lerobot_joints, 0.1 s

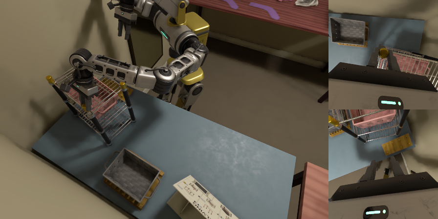R joints 117 37 -68 128 107 -97 71, 315 -78 419, 38 17 -91, 42 -91 0, 40. L joints 106 31 -86 64 80 -97 55, 606 248 376, 31 14 -94, 41 -91 0, 25. Torso joints 452. Base. Camera 505 795 986, -24 -51 -82, -89 45 -2
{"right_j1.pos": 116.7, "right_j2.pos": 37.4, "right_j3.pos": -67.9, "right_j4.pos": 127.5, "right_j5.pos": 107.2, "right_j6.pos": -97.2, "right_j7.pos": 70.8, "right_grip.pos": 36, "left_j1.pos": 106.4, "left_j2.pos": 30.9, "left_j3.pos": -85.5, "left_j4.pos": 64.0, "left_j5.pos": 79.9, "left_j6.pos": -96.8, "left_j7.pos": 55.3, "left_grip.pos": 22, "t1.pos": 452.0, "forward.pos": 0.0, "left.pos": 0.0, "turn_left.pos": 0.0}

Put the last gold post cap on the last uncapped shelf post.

{"right_j1.pos": 116.7, "right_j2.pos": 37.3, "right_j3.pos": -67.9, "right_j4.pos": 127.5, "right_j5.pos": 107.2, "right_j6.pos": -97.2, "right_j7.pos": 70.8, "right_grip.pos": 36, "left_j1.pos": 105.8, "left_j2.pos": 31.2, "left_j3.pos": -85.6, "left_j4.pos": 64.5, "left_j5.pos": 79.6, "left_j6.pos": -96.2, "left_j7.pos": 55.4, "left_grip.pos": 0, "t1.pos": 452.0, "forward.pos": 0.0, "left.pos": 0.0, "turn_left.pos": 0.0}
